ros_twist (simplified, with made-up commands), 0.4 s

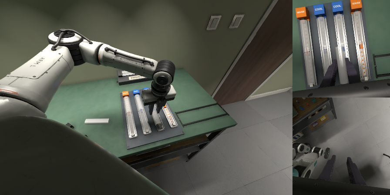R 259 -400 153, 0 0 -100, 8 -100 0, 38. L 438 164 63, 11 13 -98, 71 -70 -1, 28. Base. Head 30 46. Camera 140 40 496, 60 35 -72, 50 -87 0

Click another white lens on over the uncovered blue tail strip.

right_twist: {linear: {x: 0.000, y: 0.000, z: 0.000}, angular: {x: 0.00, y: 0.00, z: 0.00}}
right_gripper: {position: 0.038}
left_twist: {linear: {x: 0.007, y: -0.030, z: -0.009}, angular: {x: 0.00, y: 0.00, z: -0.02}}
left_gripper: {position: 0.000}
cmd_vel: {linear: {x: 0.000, y: 0.000}, angular: {z: 0.000}}
head: {pan: 0.00, tilt: 0.00}
